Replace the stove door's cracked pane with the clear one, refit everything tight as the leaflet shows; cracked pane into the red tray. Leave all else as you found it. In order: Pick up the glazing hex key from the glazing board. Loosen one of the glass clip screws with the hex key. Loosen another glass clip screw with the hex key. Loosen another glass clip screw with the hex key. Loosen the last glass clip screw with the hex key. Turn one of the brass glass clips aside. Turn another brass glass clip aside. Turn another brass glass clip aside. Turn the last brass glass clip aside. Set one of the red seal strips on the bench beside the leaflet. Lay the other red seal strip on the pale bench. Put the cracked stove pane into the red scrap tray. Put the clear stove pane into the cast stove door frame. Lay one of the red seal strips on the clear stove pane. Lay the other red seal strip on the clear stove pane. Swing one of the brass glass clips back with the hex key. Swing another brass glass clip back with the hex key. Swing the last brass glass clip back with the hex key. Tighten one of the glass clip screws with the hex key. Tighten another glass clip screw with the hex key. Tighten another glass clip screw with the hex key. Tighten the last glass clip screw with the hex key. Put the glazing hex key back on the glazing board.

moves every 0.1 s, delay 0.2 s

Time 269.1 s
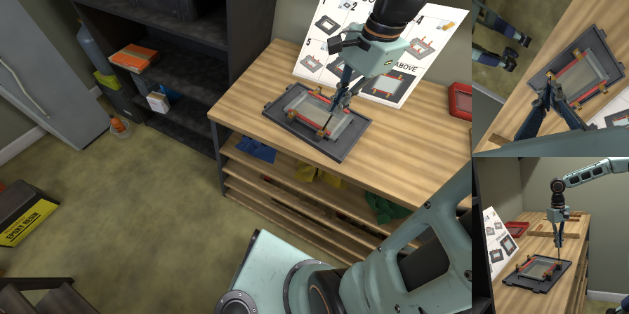C557 R567591349500600500464500593004e543499267 E530558

R501502500500517501500
R500502500500532500500
R500502500500547500500
R500502500500554500500
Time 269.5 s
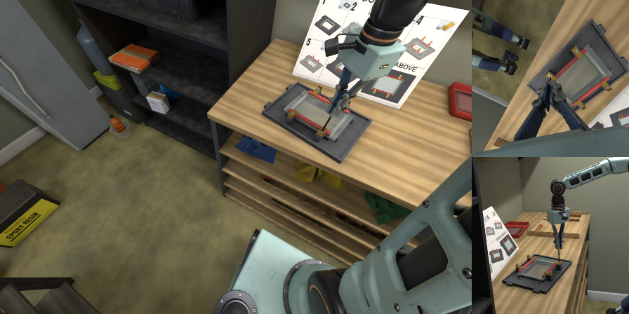C557 R567592349500600500481500598004e542499267 E530558

R501502501500555500500
R501502500501555500500
R501502499501555500500
R502502498501555500500
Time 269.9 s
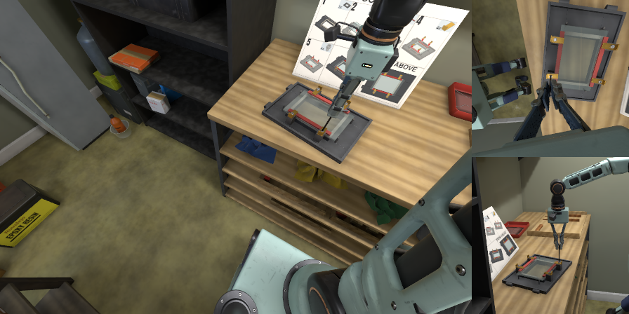C557 R566592349500600499555501584008e541499268 E530558

R502502497500556500500e494500500
R502502495500556500500
R502502494499555499500
R502502495499556499500
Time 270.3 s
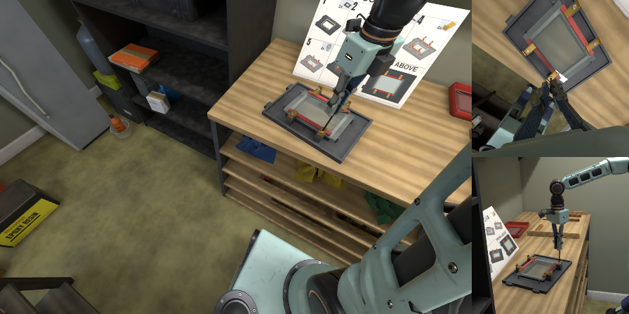C557 R566592349500600500598500520008e540500268 E530558

R501501499500555500500
R499500500500541500500
R500500499500520500500
hold
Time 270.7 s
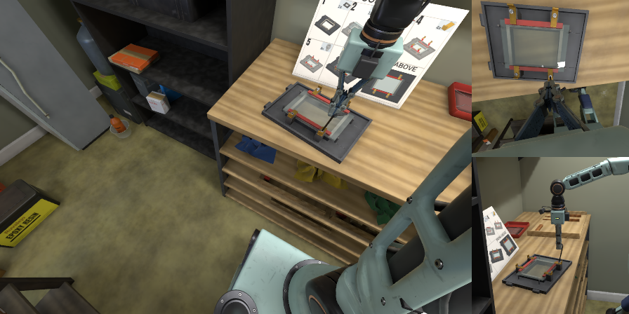C557 R567592348500600500582500443000e538500268 E530558

hold
R500482500500500500500
R500466500500497500540
R499473497502479499500
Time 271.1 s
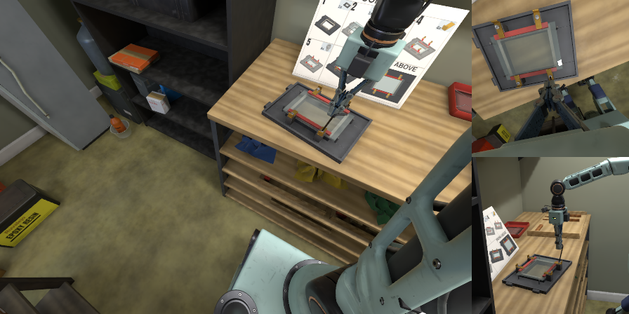C557 R567592348500600500576500435000e538499267 E530558

R498493496503460498500
R498500495504450496500
R498500495504449495500
R498500494503450495500
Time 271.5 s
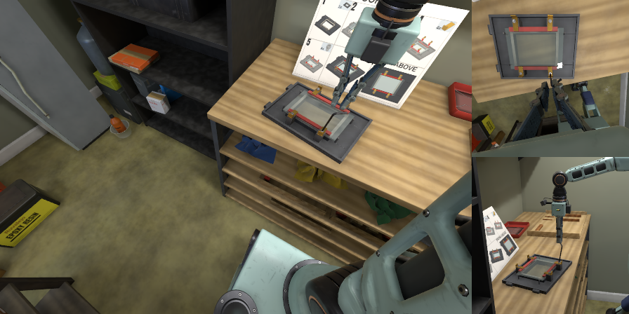C557 R566583347501600504595500470023e541498260 E530558

R497501495503449494500
R497501495502450493500
R498500495502451492500
R498500495502451491500
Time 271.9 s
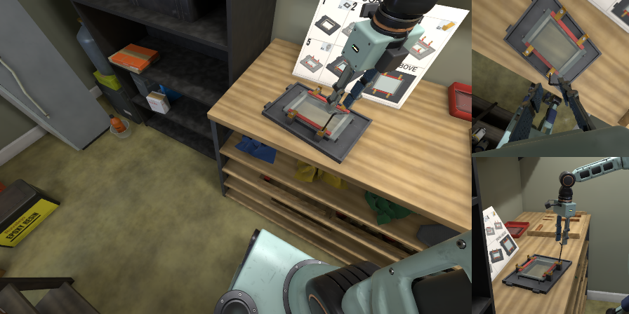C557 R565583345505599511589491544040e543496252 E530558

R497501494501450490500
R497501494500449489500
R498500496500454489500
R499500497500472493500
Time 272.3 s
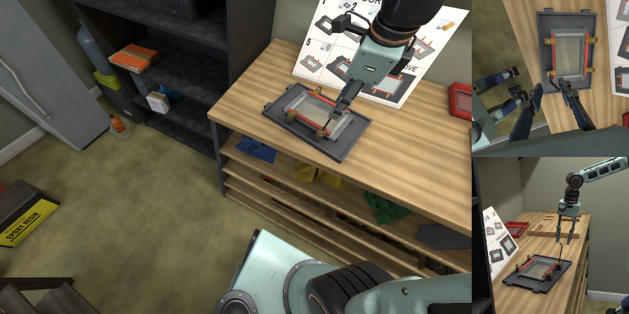C557 R564584343508598518533480592040e545496244 E530558

R499500499500489498500
hold
hold
R503510506496503502500
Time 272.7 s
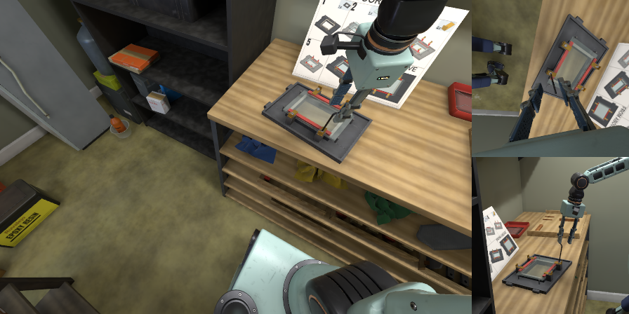C557 R563584342509597521497479598040e545496242 E530558

R505519512493505504488
R504521511495504503500
R502515504
R501507500
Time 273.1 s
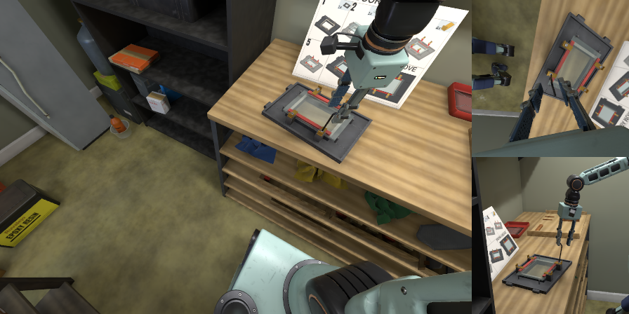C557 R565589345507599514502486599037e543496252 E530558

hold
R500500500
R500500499500500500472
R500500500
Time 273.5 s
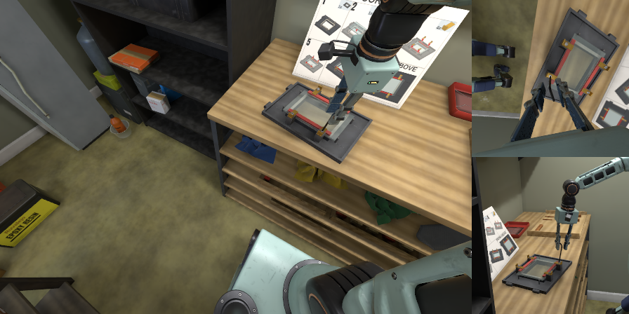C557 R565592345506599514503486599028e543496253 E530558

hold
hold
hold
hold
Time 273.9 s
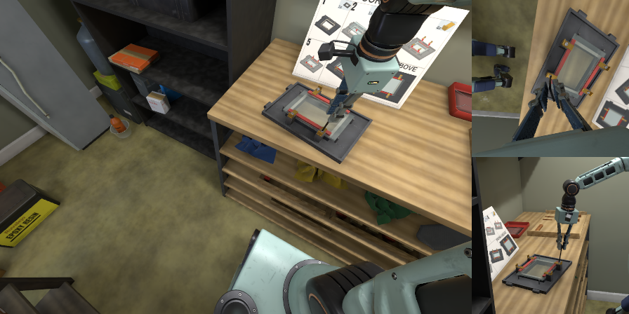C557 R565592345506599514503486599004e543496253 E530558

hold
hold
R501499503496500502500
R502499507492500503500
R503500509490500504500e490507534
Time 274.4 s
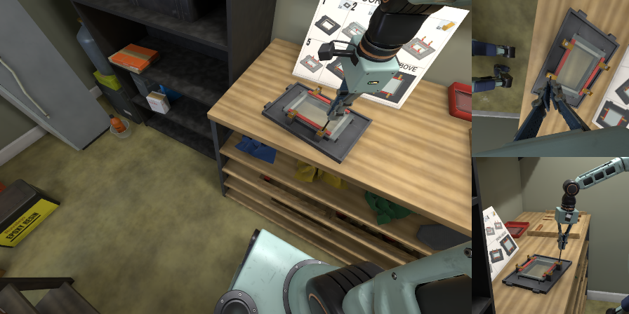C557 R565592345506599514503486599004e542497255 E530558

R503500507492504504500
R502499504496522503500
R501500501499541501500
R500500500500550499500
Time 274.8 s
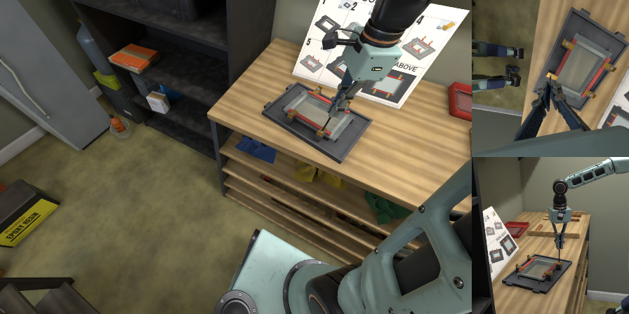C557 R567592348500600500510500599004e539499268 E530558

R500500500500551499500
R500500500500552500500
R500500500500553500500e493501504
R501500501499552500500
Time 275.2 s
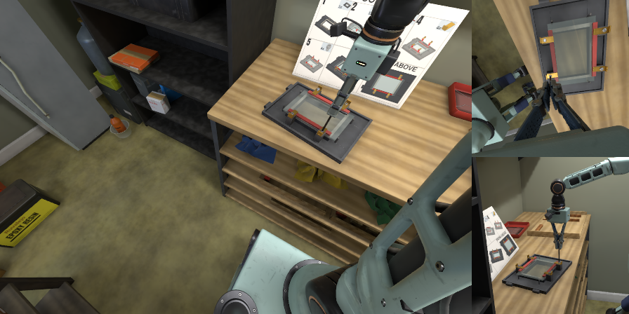C557 R567592348500600500575500567004e538500268 E530558

R501500500499552500500
R501500499500551500500
R501500499500552500500
R500500500499552500500e491502503
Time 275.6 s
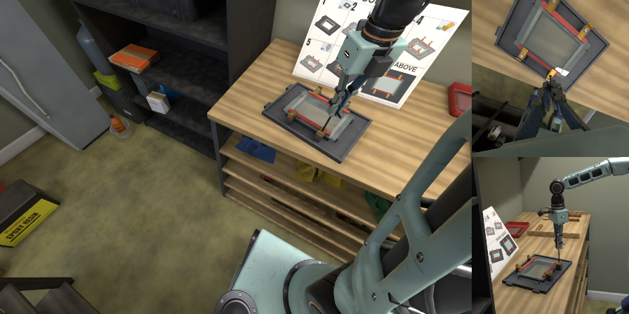C557 R567592349500600500600500495004e536500269 E530558

R500499500499553500500
R499499500499552499500
R500499499500551500500e490503504
R500500499500552500500
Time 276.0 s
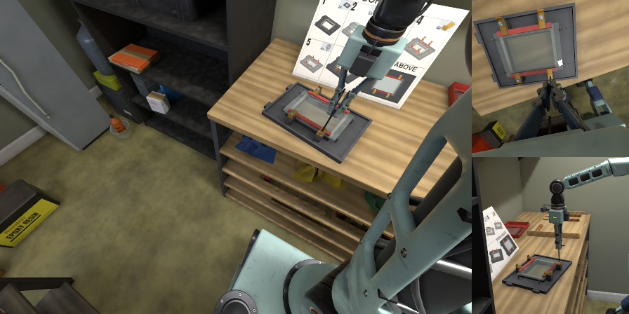C557 R567592348500600500567500426004e532501270 E530558

R500499500499553500500
R499499500499552500500
R499500500499552500500
R499500500500551499500e483505507
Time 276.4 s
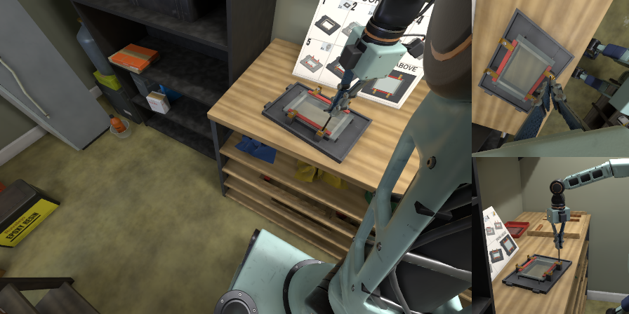C557 R567592348499600500495500400004e527502272 E530558

R499500500500552500500
R499499500500553500500
R499499500500552500500
R499500501499551500500e477514513
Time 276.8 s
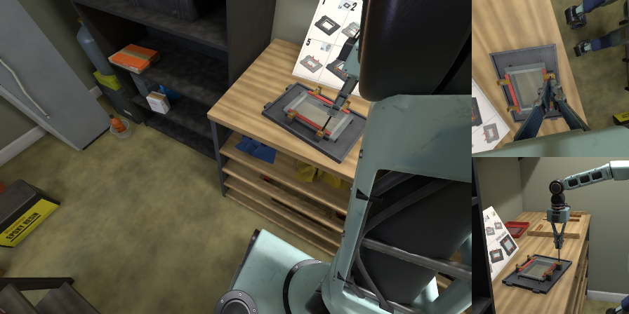C557 R567592348500600500426500433004e520505275 E530558

R500500501499551500500
R500500500500551500500
R500500500500549500500
R500500500500531500500
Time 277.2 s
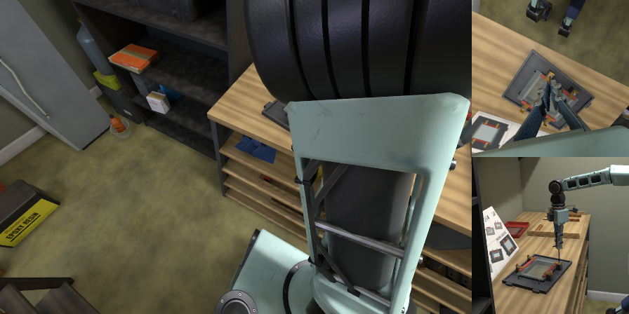C557 R567591348500600500400500503004e511511281 E530558

hold
R500500500
hold
R500499500500500500500
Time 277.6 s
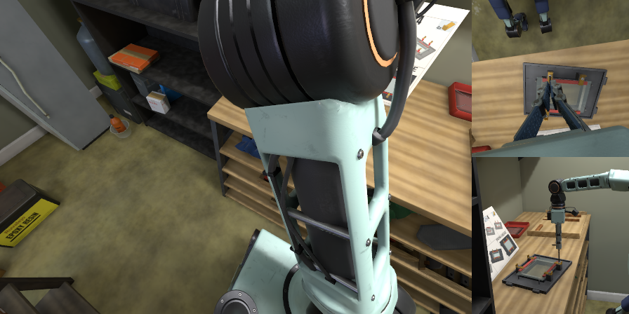C557 R567591348500600500408500539004e508513283 E530558

R500496500
R500492500500496500500
R500494499500477500500
R500498499500457500500
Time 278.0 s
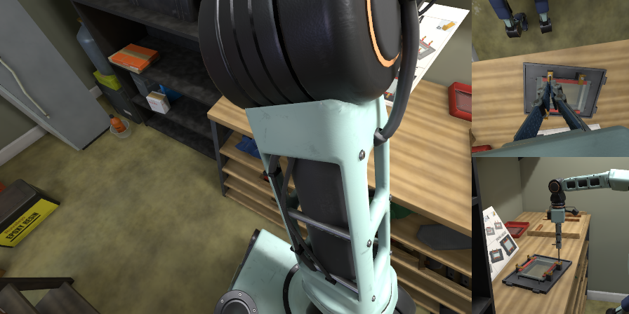C557 R567589348500600500407500537004e509513283 E530558

R501500500500448500500
R501500500501446500500
R501500499501447500500e520488488
R500499500500447500500
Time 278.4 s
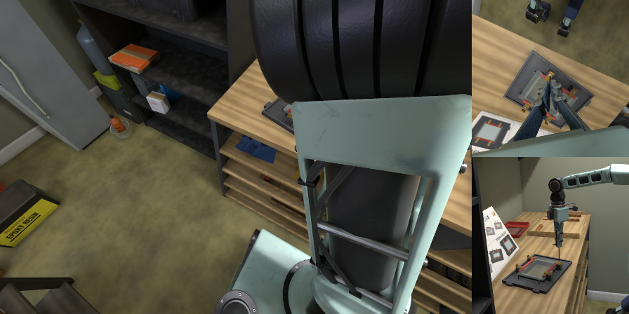C557 R567589348500600500406500467004e518506277 E530558

R500500501500446500500
R500500500501446500500
R501500499501446501500
R500500500500446500500
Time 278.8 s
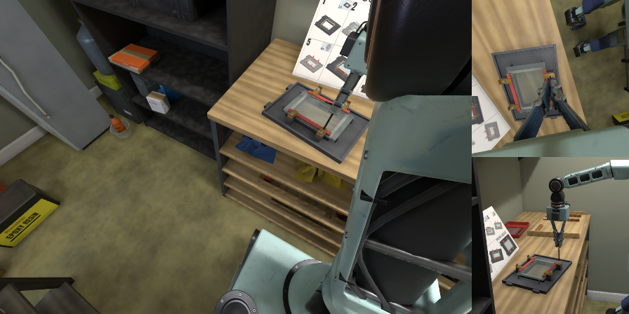C557 R567589348500600500459500409004e526502272 E530558

R500500501500445500500e510497497
R499499501500446500500
R500500500500446500500
R501500500501446501500
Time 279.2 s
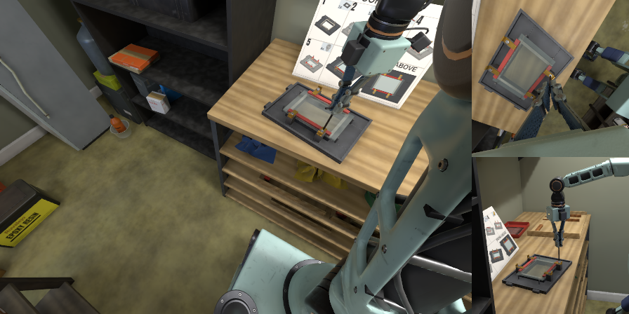C557 R567589348500600500539500408004e531501270 E530558

R501500500501446501500
R500500501500446500500
R499500500500446499500
R499500500500446500500e503500499
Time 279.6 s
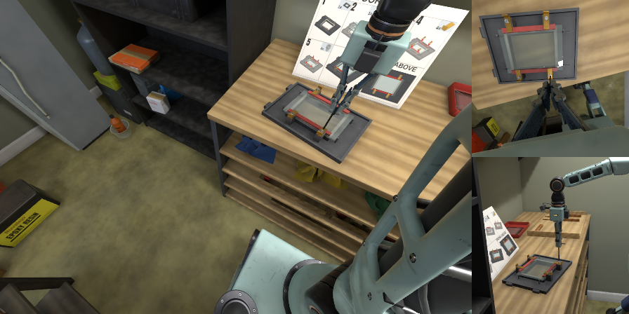C557 R567589349500600500594500465004e535500269 E530558

R500500500500446500500
R500500501500446500500
R500499500500446500500
R500499500500446501500
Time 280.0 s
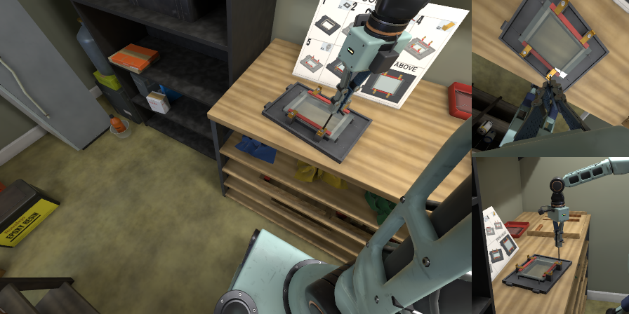C557 R567589349500600500589500545004e537500268 E530558

R499500499501446500500
R500500500501446500500
R500500500500446500500
R500500500500449500500e500500501
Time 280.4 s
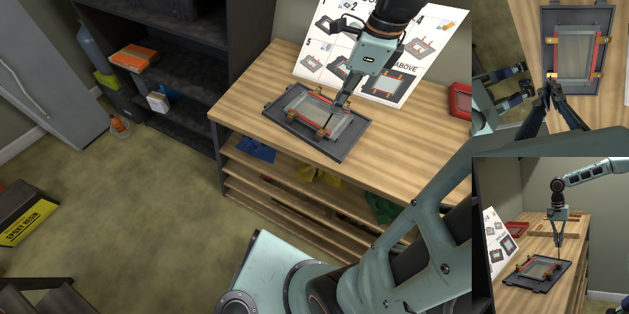C557 R567589349500600500530500596004e540499267 E530558

R499500500500468500500
hold
R501501500500498500500
hold
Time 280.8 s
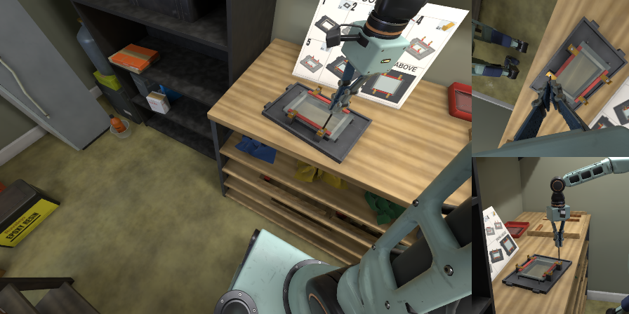C557 R566589349500600500481500598004e540499267 E530558

hold
R500502499
R500504499
R500506500
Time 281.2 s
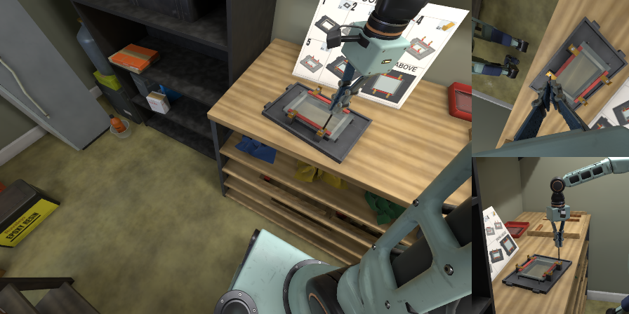C557 R567590348500600500480500598004e540499267 E530558

R500506500
R500504500
hold
hold
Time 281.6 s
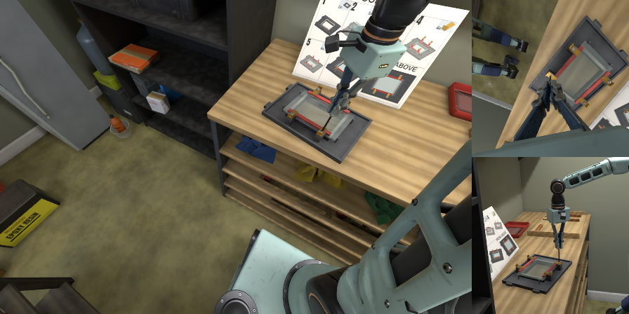C557 R567591349500600500480500598004e540499267 E530558

R500502500499522500500
R501502500499544500500
R501502500499553500500
R501502500500553500500
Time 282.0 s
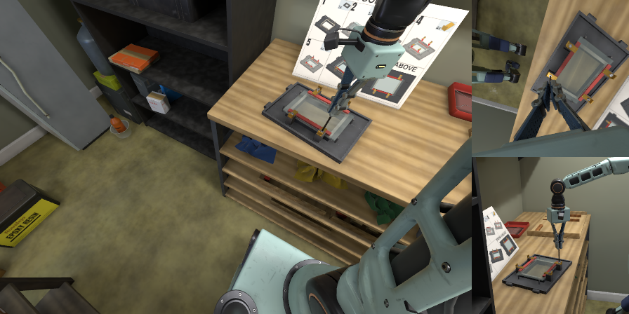C557 R567591349500600500512500599004e539500268 E530558

R500502500499554499500
R500502500499554499500e493501503
R501502500499554500500
R501502500500554500500
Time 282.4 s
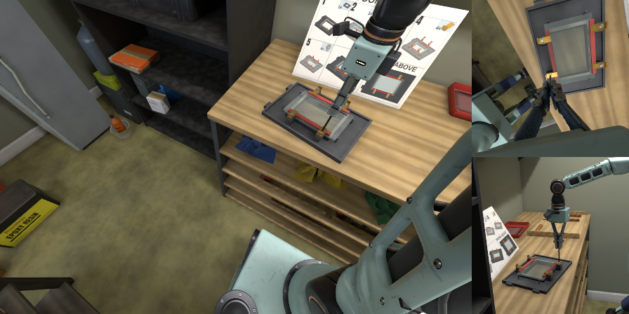C557 R567592349500600500579500561004e538500269 E530558

R500502500500554499500
R500501500499554499500e492502503
R501501500499553500500
R501501500500553500500
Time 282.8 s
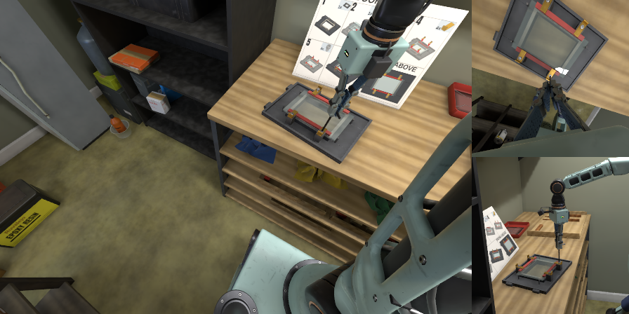C557 R567592349500600500599500487004e535500269 E530558

R500501500500554499500e491502502
R500501499500554499500
R501501500499554500500
R501501499500554500500e488503506
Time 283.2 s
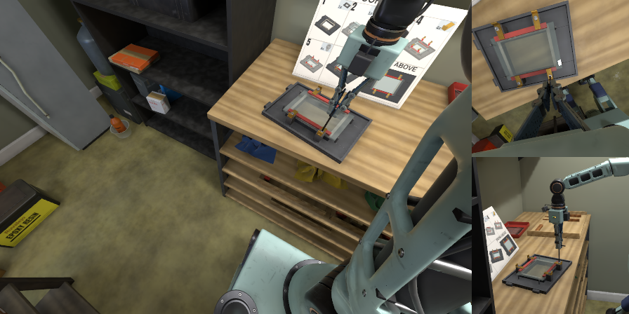C557 R567591348500600500561500420004e532501270 E530558

R501501500499554500500
R500501500499554499500
R500501500499553499500
R500501500499552499500
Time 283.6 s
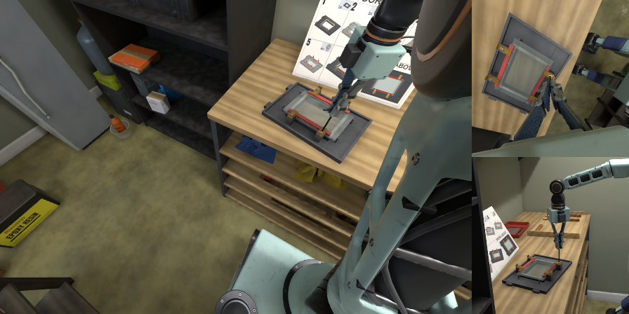C557 R567592348499600500484500401004e527502273 E530558

R500501500499553499500e479509510
R500501500499550499500
R500501500499531499500
R500501499500512499500
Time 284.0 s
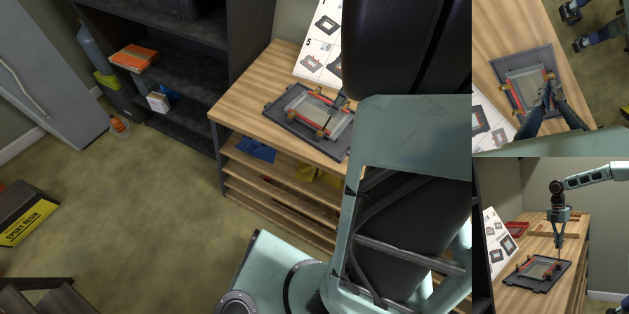C557 R567592348499600500420500439004e520505276 E530558

hold
hold
R500501500499519500500
R500501500499538500500
